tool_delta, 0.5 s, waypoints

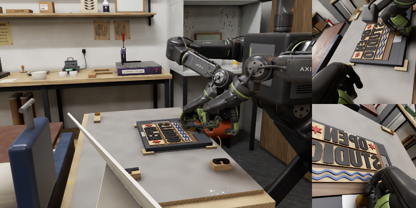R 132 355 942, 0 100 0, -91 0 41, 9, tips 13 29 106, 18 64 107, 6 44 67, -10 40 59, -21 40 54. L 172 280 709, 0 100 0, 82 0 -57, 21, tips 16 -22 107, 17 -71 108, 6 -44 74, -10 -40 66, -21 -39 59. Base. Camera 386, 0 26 97, 100 2 0

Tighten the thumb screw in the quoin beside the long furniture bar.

R501499502500499550491t505508497i501491497m500501496r500501497l500501498 L500500500500500500501t500500500m500500499r500500499l500500500 B500500500
